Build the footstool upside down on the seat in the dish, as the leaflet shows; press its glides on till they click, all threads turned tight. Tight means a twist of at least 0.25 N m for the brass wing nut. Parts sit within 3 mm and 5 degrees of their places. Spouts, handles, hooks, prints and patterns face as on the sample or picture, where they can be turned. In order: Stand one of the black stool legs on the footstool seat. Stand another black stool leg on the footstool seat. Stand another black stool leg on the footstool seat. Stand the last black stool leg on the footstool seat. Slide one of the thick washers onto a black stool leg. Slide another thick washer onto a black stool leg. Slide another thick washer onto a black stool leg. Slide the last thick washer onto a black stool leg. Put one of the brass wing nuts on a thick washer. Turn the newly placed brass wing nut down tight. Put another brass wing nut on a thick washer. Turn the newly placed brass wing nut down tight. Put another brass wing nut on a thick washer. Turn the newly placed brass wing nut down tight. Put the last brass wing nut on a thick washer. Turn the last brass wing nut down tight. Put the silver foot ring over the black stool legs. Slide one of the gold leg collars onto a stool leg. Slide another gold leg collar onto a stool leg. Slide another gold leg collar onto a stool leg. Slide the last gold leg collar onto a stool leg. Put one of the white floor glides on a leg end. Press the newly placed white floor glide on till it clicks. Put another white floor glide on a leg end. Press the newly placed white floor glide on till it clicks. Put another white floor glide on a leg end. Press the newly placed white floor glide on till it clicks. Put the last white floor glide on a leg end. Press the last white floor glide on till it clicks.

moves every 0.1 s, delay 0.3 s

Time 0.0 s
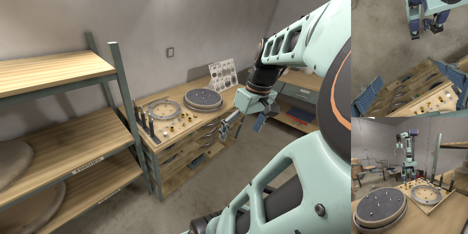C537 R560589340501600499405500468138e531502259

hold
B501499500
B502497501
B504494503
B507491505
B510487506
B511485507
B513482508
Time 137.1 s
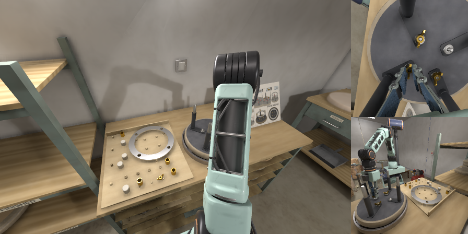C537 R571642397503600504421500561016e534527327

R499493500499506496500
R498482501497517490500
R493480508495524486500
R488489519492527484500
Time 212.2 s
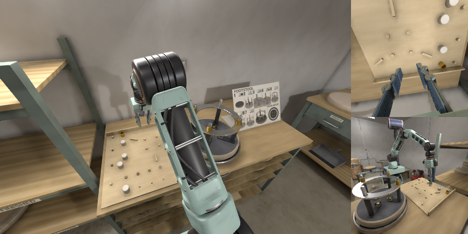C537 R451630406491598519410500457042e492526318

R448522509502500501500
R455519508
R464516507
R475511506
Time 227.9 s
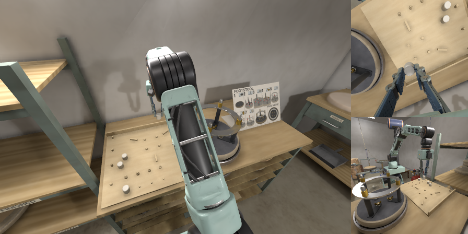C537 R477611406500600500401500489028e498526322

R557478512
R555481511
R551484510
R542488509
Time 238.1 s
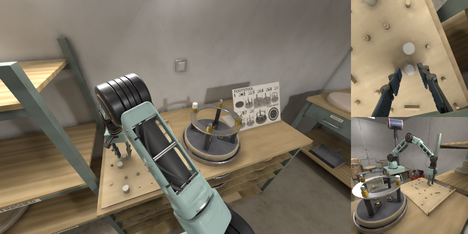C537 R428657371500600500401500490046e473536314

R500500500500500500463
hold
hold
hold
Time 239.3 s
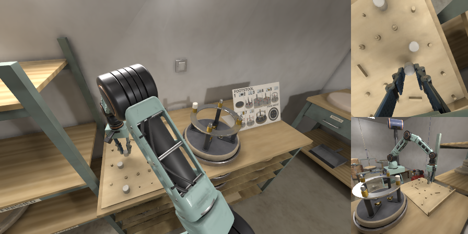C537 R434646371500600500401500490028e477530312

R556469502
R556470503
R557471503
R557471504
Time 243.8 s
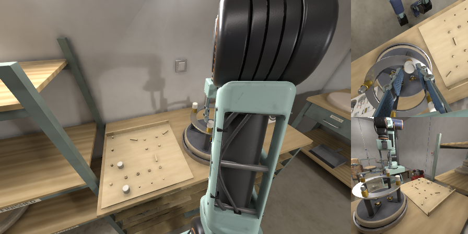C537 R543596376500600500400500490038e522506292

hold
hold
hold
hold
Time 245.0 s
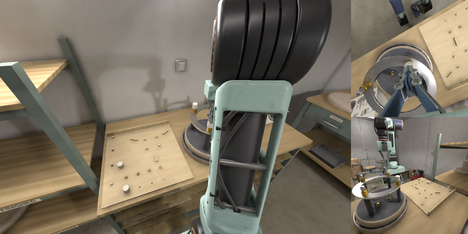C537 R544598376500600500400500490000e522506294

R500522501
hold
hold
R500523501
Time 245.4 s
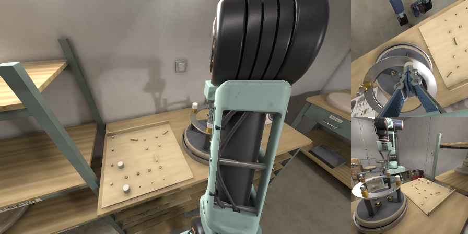C537 R544598377500600501400500490000e523506295

R500524501
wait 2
R500518501
R500511501
R500505501
R499499500
R497489499
R493480496501500500540
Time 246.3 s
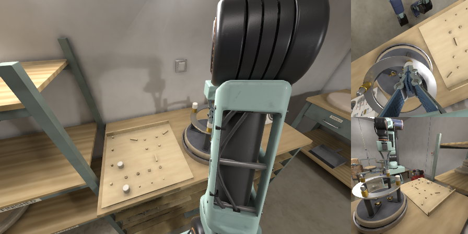C537 R544598376500600500400500490000e522506294

R481483489501500500540
R467492482500500500540
R456505476499500500537
R451517472
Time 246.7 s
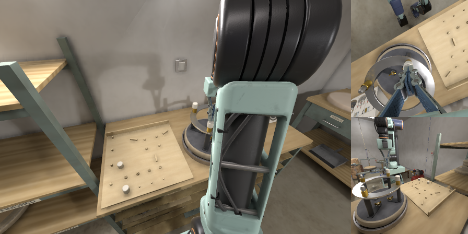C537 R542594375500600500400500490000e522505291

R450525471
R450528472
R451530474
R452531475
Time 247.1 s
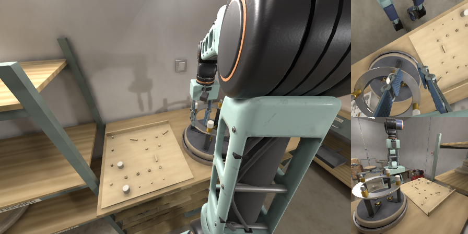C537 R525595366501600500400501490046e522503280

R452532475
R453532475
R453532476
R453532477
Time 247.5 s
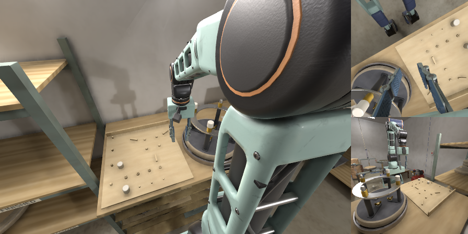C537 R503608354501600500400501490046e521502275

R452533477
R452533477
R453533478
R452534477
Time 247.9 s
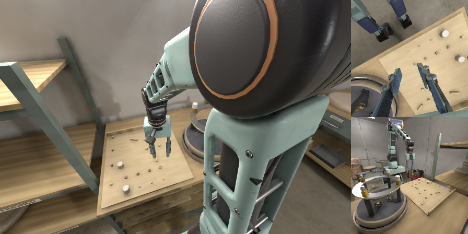C537 R482622343501600500400501490046e516503279

R455532480e467511514
R458529481
R465524485
R473519488
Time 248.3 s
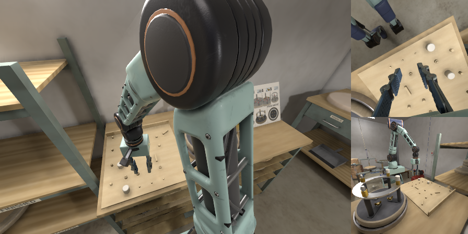C537 R462637333501600500400501490046e505506286

R483512493
R490508495
R496504498
hold
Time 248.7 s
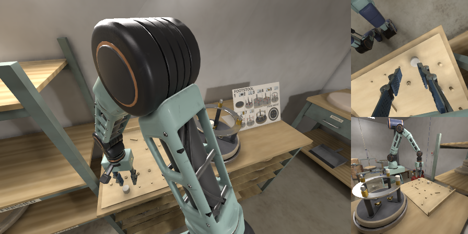C537 R446647326501600500400501490046e492511290

hold
hold
R498505500
R497511501500500501500
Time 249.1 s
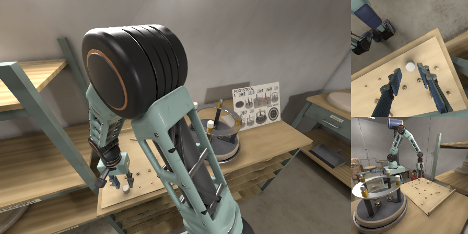C537 R444650325500600500400500490046e489513291

R498514501
R500513500
R500511500
R500508500
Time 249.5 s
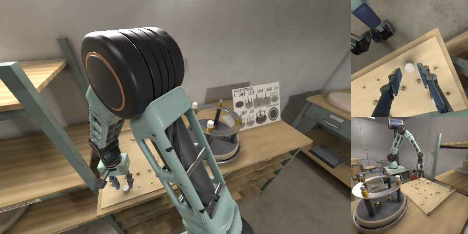C537 R443651325500600500400500490046e488514292

hold
hold
R500500500500500500460
R500500500500500500460
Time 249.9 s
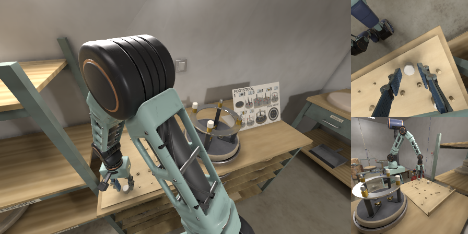C537 R443657325499600500401499490046e485516294

R500500500500500500460
R500500500500500500464
hold
hold
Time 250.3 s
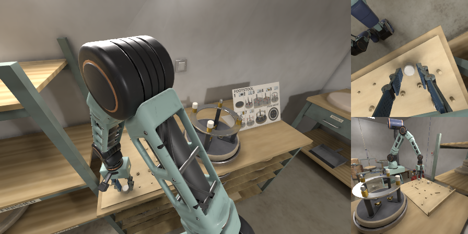C537 R443657325499600500400499490036e485516295

hold
hold
R502489501
R506477503
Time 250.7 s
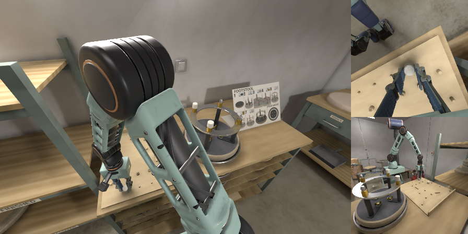C537 R443657325499600500400499490028e485516295

R518468507
R532464512
R544466515
R551470515
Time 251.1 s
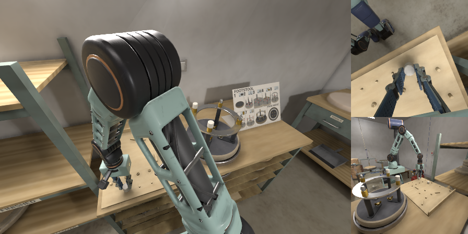C537 R444652326499600500401499490028e489513293

R554472514
R555473513
R557474513
R557476513
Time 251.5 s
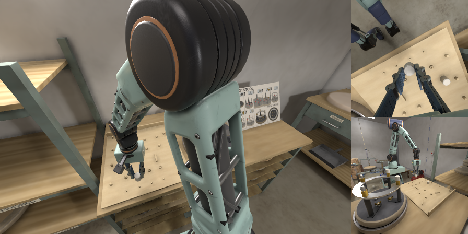C537 R461637332498600500401499490028e505506285

R556476514
R557476515
R557477517
R556478519
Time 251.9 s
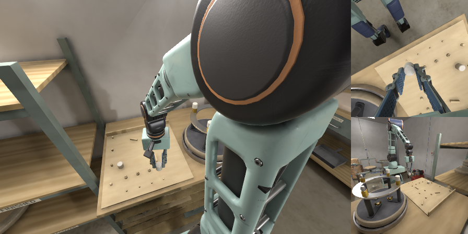C537 R486626337498600500401498490028e519502275

R555477521
R555478522
R555479524
R556480527
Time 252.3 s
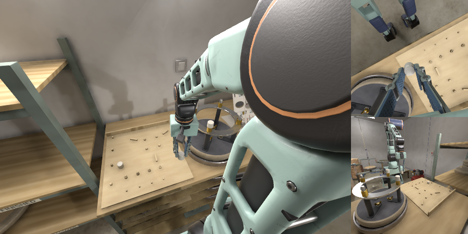C537 R507617343498600500401498490028e525502269

R554481528
R553481530
R552482532501500499500
R553483533
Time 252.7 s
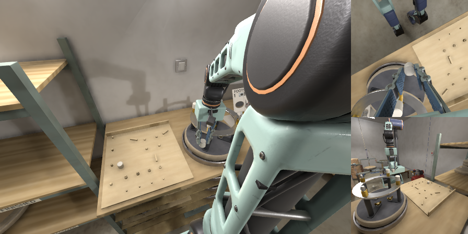C537 R534606354498600499400498490028e525502274

R551485534
R550486536
R545488536
R542490534
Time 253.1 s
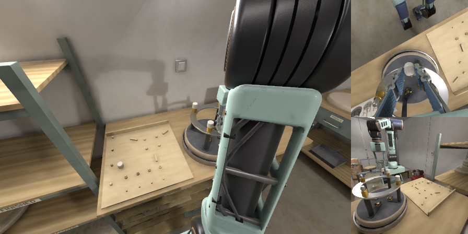C537 R554599365498600499401498490028e525505289

R534494529
R526496524
R517499517
R510501510
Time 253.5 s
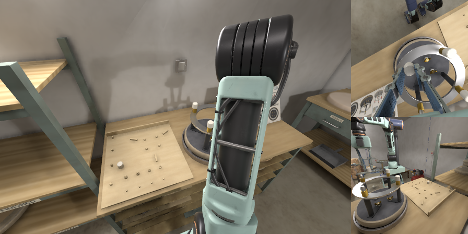C537 R577593382499600499401499490028e530513309

hold
R501500501
hold
hold
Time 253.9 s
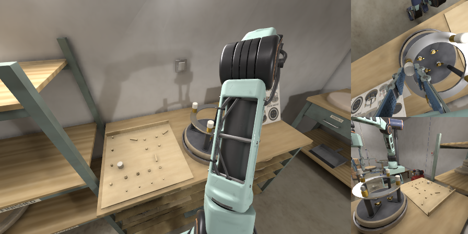C537 R585592389499600499401499490028e536519318

R499504500
R498507500
R498509500
R499509500
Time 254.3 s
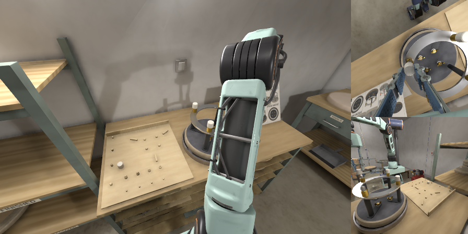C537 R586592390499600500400499490028e536519318

R500512500
R500514500
R500512500
R500505500
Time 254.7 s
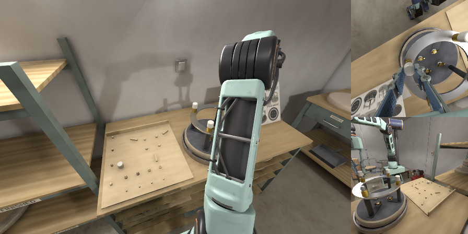C537 R585596390499600500400499490028e535519318

R500502500
hold
hold
R500501501499500500510
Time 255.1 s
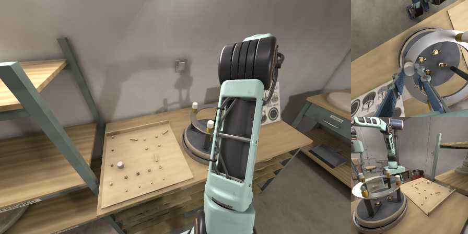C537 R585600390499600500400499490028e535520318

hold
hold
R500500499
R500496499
R500490500501500499500
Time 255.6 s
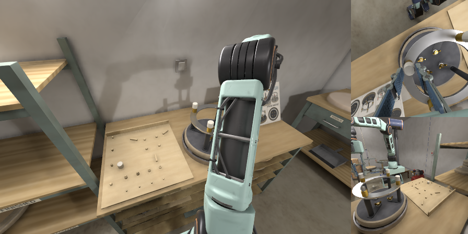C537 R585600390499600499401499490035e535520319

R501488500
R500491499
hold
R500501500
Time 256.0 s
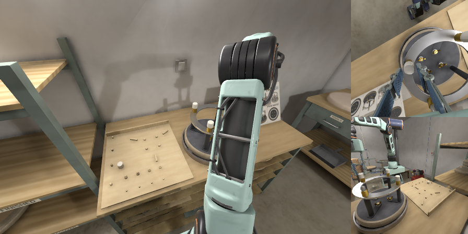C537 R585597390500600500400500490038e535519318

R500502500500500500462
hold
hold
hold
